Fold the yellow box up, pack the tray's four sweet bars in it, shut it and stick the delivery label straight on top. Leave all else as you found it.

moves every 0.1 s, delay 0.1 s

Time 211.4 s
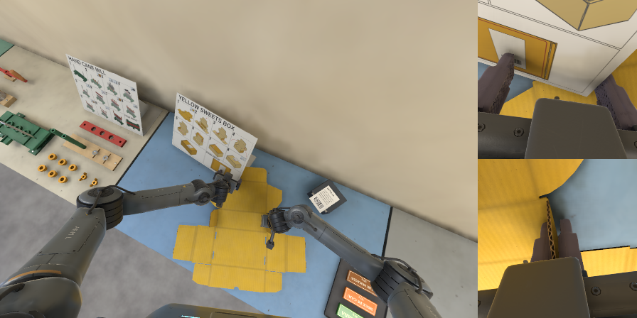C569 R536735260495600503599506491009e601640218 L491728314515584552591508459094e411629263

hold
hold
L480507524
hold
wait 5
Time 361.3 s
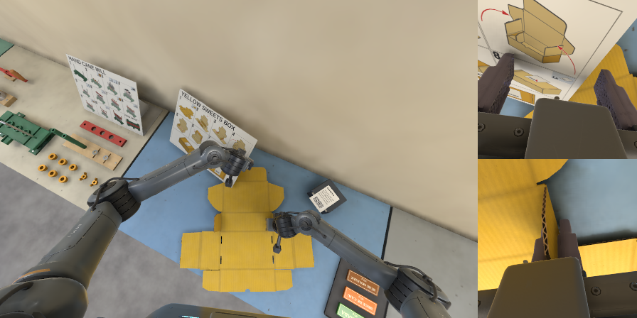C569 R540733258493600505600507498007e607637215 L502695325511589544588512453094e420629267

hold
hold
hold
hold
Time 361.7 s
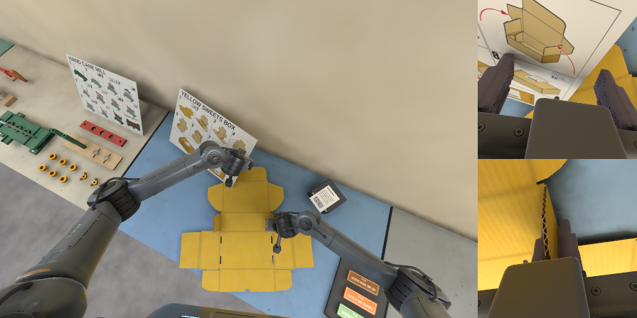C569 R539733258493600506600508498007e607637215 L502695326511589544588512453094e420628267

hold
hold
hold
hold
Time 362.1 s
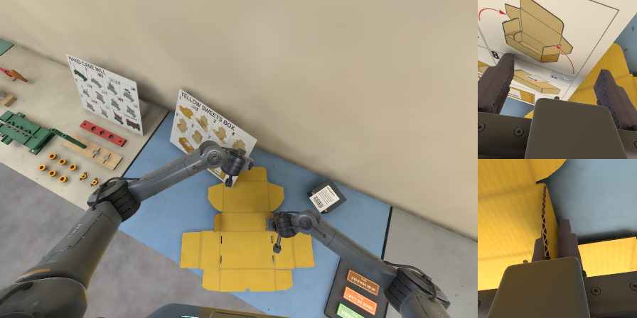C569 R540733258493600505600507498007e607637215 L502695325511589544588512453094e420628267

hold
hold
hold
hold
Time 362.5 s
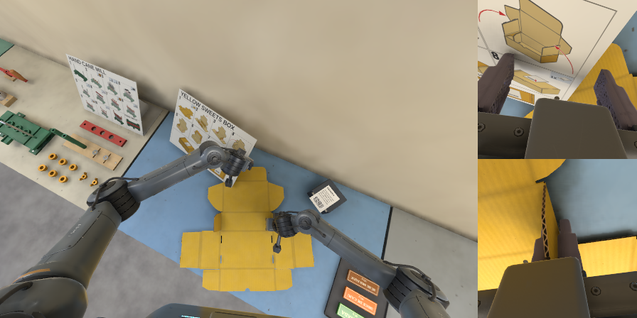C569 R539733258492600506600508498007e606637215 L502695326511589544588512453094e420628267

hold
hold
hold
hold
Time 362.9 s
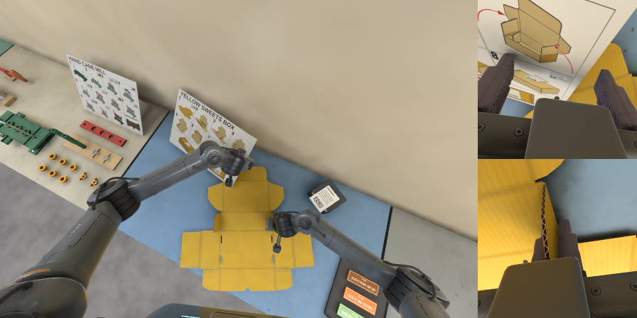C569 R540733258493600506600507498007e606637215 L503695326511589544588512453094e420628268

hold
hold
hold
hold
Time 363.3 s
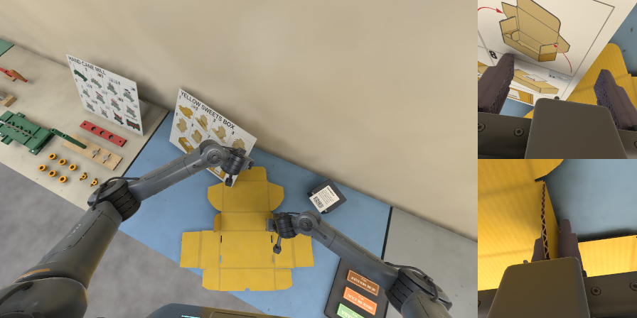C569 R539733258492599506600508498008e607637214 L503695326512589543588511453094e420628268

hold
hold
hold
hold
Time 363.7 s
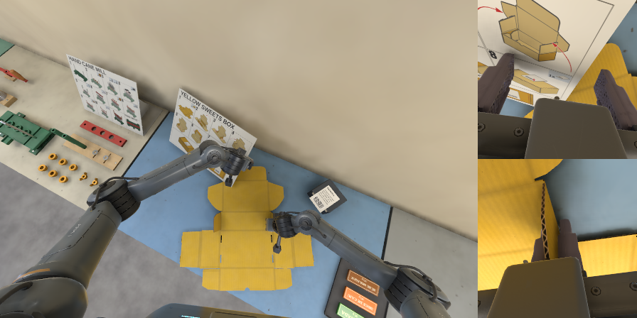C569 R539733258492599506600508498008e607637215 L503695326512589544587512453094e420628268

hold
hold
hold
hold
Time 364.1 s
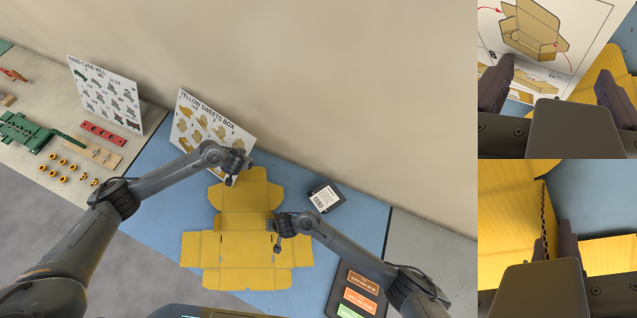C569 R540733258492600505600508498008e607637215 L503695326512589543587511453094e420628268

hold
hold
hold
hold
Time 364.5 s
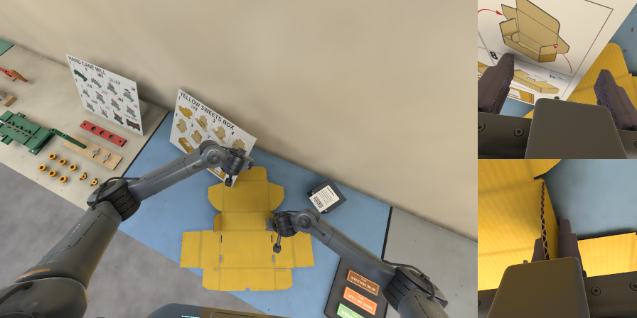C569 R540734258493600504600507498008e606637215 L503695326512589544587512453094e420628268

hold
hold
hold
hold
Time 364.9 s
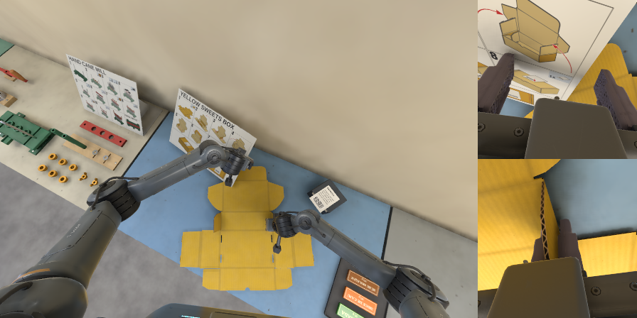C569 R540734258493600505600508498008e606637215 L503695326512589544587512453094e420628268

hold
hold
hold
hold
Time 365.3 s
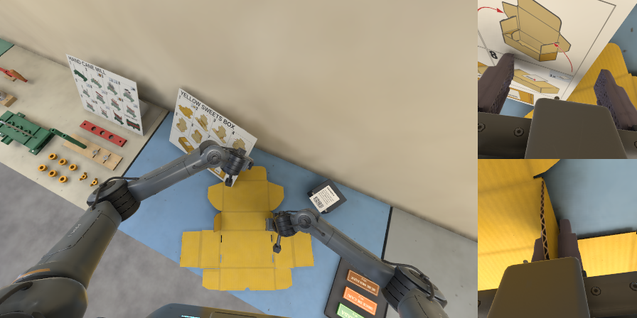C569 R539734258493600503600507498008e606637215 L503695326512589544587512453094e420628268

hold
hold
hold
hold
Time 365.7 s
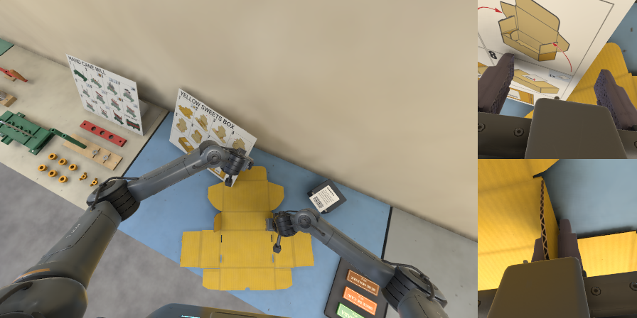C569 R540734258493600504600507498007e606637215 L503695326512589544587512452094e420628268

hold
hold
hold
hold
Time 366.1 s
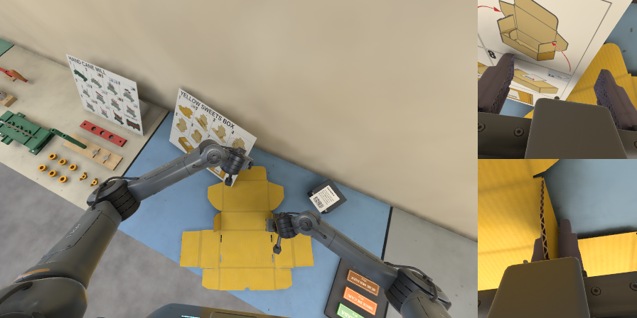C569 R539733258491599506600509498008e607637214 L503695326512589543587511452094e420628268

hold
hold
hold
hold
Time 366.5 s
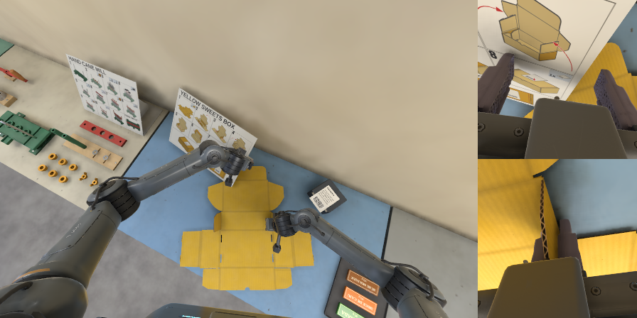C569 R539734258493600503600507498008e606637215 L503695326512589544587512453094e420628268

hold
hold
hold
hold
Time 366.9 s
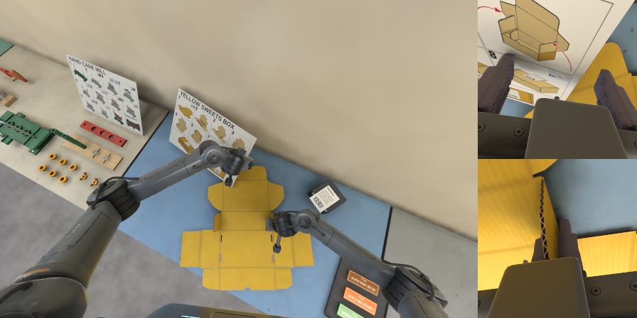C569 R539734257492600505600508498008e606637215 L503695326512589544587512452094e420628268

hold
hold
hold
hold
